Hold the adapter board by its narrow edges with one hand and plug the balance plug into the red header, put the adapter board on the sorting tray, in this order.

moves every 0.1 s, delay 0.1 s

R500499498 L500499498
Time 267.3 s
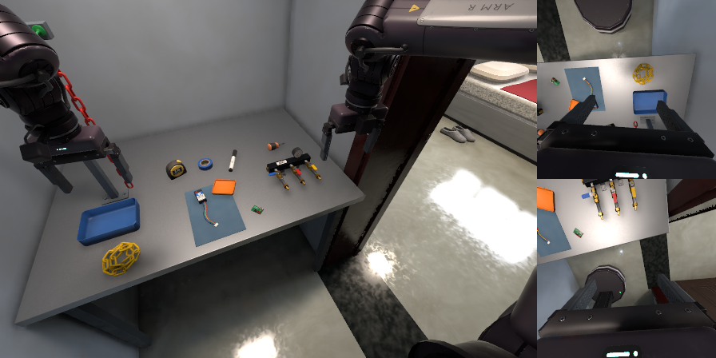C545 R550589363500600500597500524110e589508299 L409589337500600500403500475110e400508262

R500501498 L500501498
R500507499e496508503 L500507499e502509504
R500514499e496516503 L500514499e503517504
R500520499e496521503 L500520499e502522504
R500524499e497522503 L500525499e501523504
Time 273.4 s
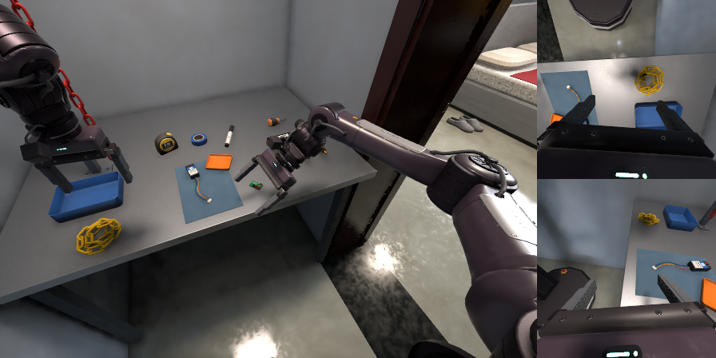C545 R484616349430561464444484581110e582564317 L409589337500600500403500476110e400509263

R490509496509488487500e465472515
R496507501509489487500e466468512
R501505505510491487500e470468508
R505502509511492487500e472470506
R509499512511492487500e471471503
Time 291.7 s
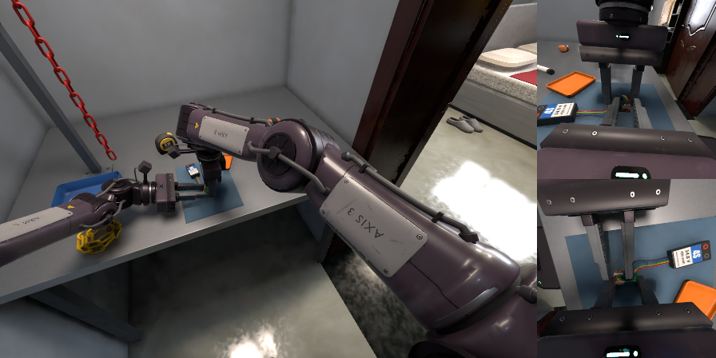C545 R457631371487599495465500594039e513548310 L454626367590530532533502406024e394564272

L502496499
L503495499
L502495499
L502497500
hold
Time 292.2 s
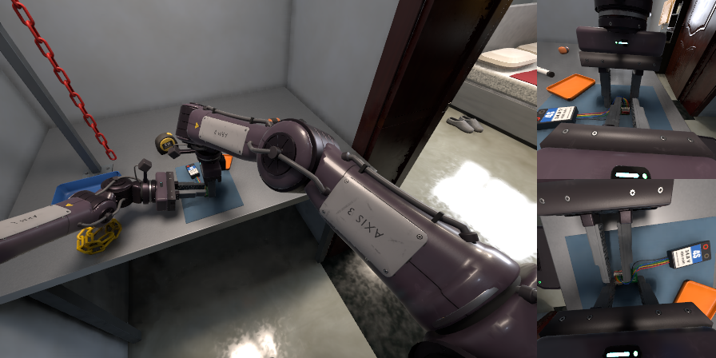C545 R457631371487599495465500594039e513548310 L454624367590530532533502406018e393562272

hold
L501499499500500500493
hold
hold
hold
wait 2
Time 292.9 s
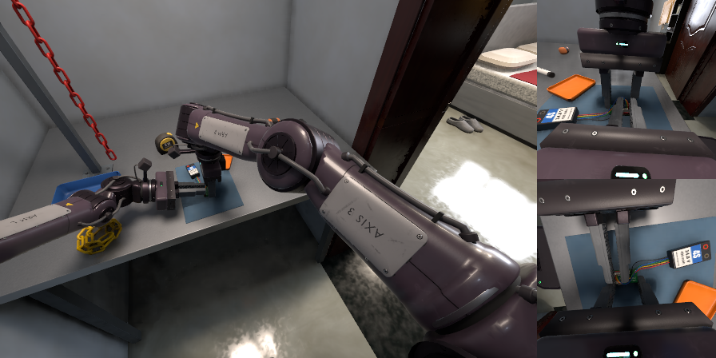C545 R457631371487599495465500594039e513548310 L454624367590530532533502406011e393562272

hold
L501500499
L501502499
L501503499
L500504498
L500506498
L499508498
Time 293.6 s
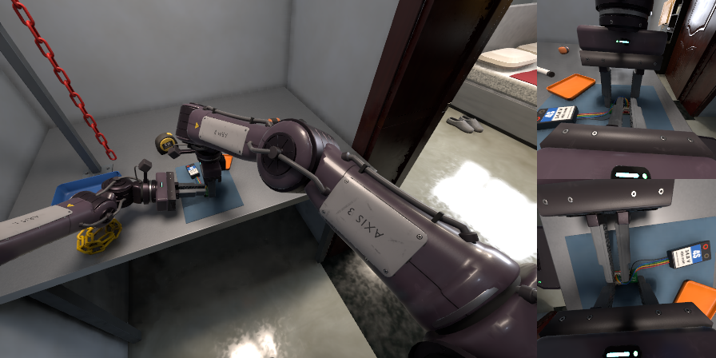C545 R457631371487599495465500594039e513548310 L454625367590529532533502405011e394564272

L499510498
L498511498
L498512497
L498512497
hold
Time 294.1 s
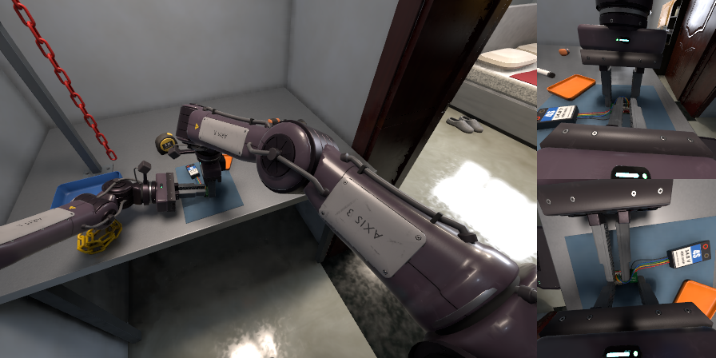C545 R457632371487599495465500594039e512548310 L454626367591528532532503405011e394565273

L500510498
hold
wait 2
L500507498
L501504498
L501500499
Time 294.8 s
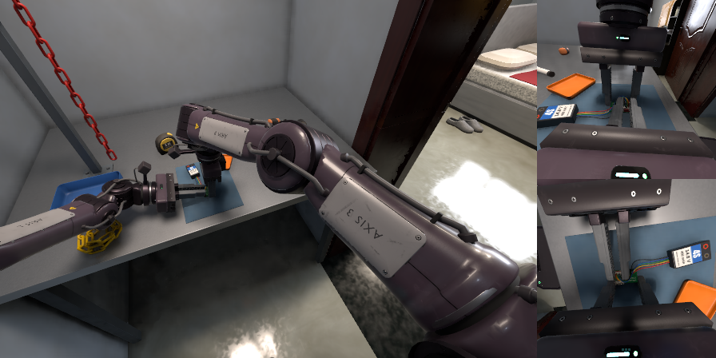C545 R457631371487599495465500594039e513548310 L454626367591528532533502405011e394565273

L501497499498499502507
hold
L501497499500500501500
hold
hold
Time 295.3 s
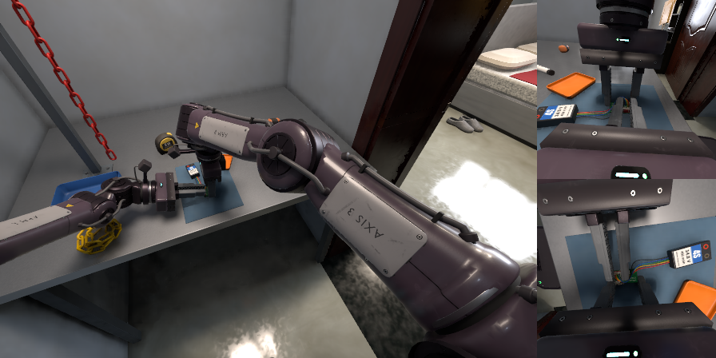C545 R457631371487599495465500594039e513548310 L454625367590530532533501406018e393563272

hold
hold
L502501500
L502502500500500500493
hold
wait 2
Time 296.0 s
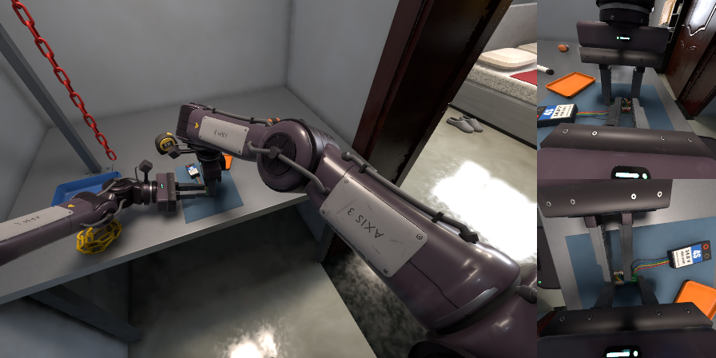C545 R457631371487599495465500594039e513548310 L454626367590530532533501406018e394563272

hold
hold
hold
L501499499
L501498499
hold
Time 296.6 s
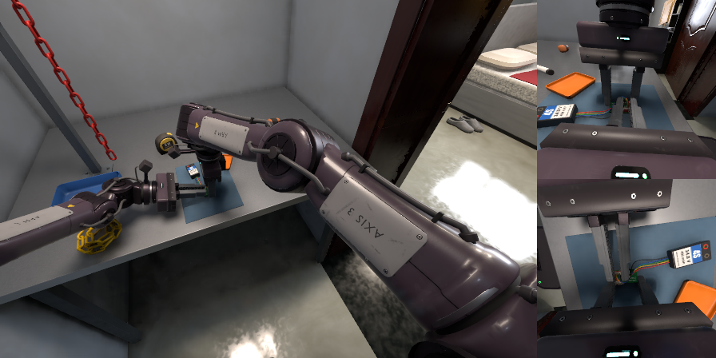C545 R457631371487599495465500594039e513548310 L454626367590530532533501406011e394563272

L501498499
hold
L501498499
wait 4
L502499499
hold
L502499500
hold
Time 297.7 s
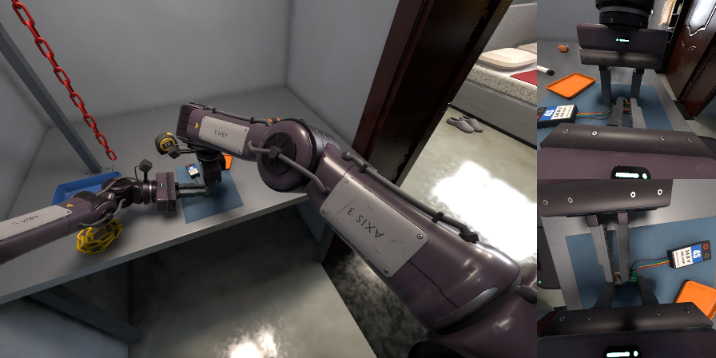C545 R457631371487599495465500594039e513548310 L454625367590530532533501406011e393563272

L502499499
hold
hold
L501499499500500500509
hold
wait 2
